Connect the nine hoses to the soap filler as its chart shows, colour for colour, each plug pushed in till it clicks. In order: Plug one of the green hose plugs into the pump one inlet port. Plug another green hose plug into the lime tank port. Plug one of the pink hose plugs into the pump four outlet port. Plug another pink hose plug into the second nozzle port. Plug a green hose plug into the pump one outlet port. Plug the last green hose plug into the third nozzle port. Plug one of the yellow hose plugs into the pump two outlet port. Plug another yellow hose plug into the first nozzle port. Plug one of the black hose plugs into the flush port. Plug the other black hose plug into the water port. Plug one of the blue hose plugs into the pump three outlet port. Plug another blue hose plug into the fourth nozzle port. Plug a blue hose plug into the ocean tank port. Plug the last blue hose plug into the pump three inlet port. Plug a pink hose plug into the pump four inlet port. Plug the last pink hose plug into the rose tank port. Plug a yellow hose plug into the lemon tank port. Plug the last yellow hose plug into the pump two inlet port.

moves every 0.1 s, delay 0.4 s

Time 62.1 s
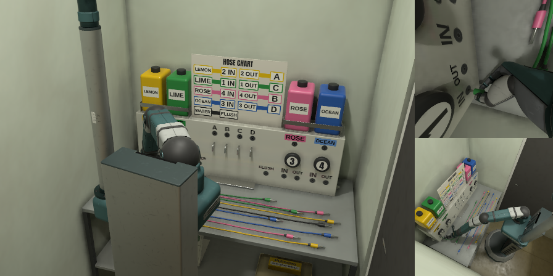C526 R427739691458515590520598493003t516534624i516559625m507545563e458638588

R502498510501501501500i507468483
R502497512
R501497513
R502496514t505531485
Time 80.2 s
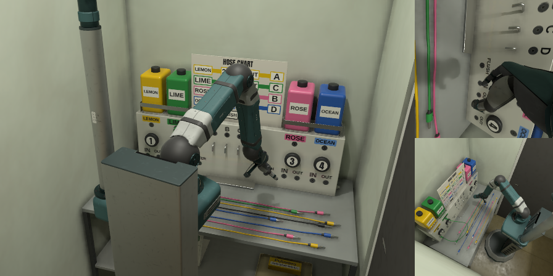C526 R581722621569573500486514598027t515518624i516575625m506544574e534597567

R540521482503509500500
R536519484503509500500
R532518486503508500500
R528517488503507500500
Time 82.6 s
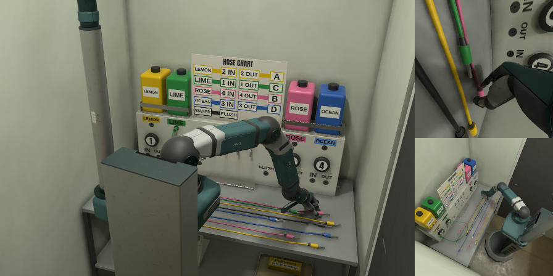C526 R624753602566574485522500598013t515527624i515568625m506544574e553634557

Ri501494500
Rt500504500i501493500
Rt501500500
Rt501509497i502488496m500500499
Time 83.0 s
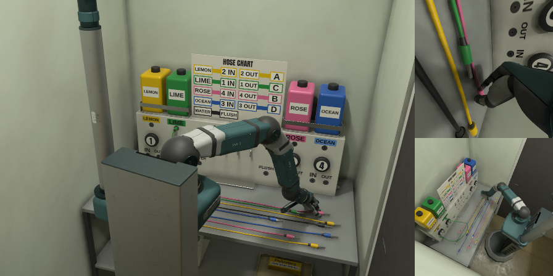C526 R624754603566574485522500598007t515532624i515564626m506544574e553634557

Rt502519493i504479492m500500497
Rt503526489i505474488
Rm500500497
Rt503526490i505473488m500500497
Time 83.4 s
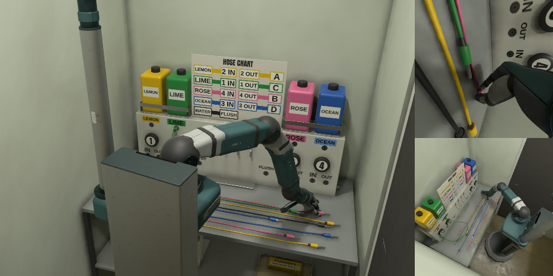C526 R624753603566574486522500598004t515533625i515561627m506544574e553634557

Rm500500497
Ri505474488m500500497
R499500499
R499492499498498499500m500500497
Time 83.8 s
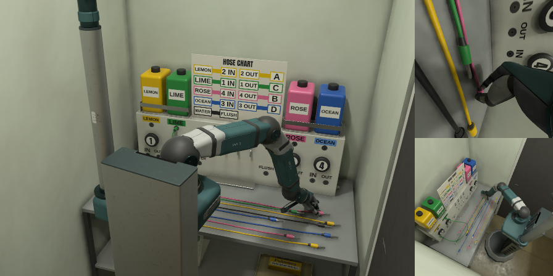C526 R624753603566574486522500598001t515535624i516560626m506544571e553634557

R498482500495496498500
R497470501493493496500t501519493i503480492m500500497
R496462501491491496500t501512496i502487496m500500497
R496454502489490495500t501513495i503486495
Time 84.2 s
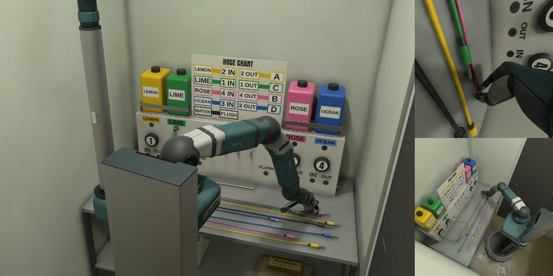C526 R624753602566574485521500598002t515535624i516560626m506544567e553633557

R496448502488489495500t501516494i503483494m500501498
R496445501487488494500t501519493i503480492
R496444501487488494500t502521492i503478491
R498444501487488494500t502524491i504476490
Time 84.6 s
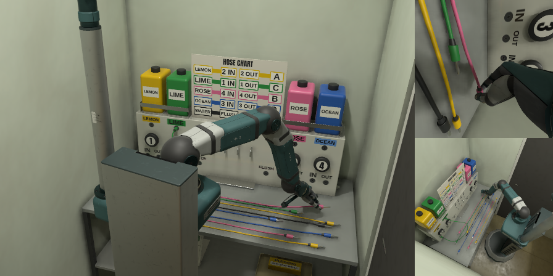C526 R623740603571569485511510599002t515535624i515560626m506544564e551618557

R499444501487488494500t503526489i505474488
R502444501487488494500
R505443502488489494500
R511445502488489494500
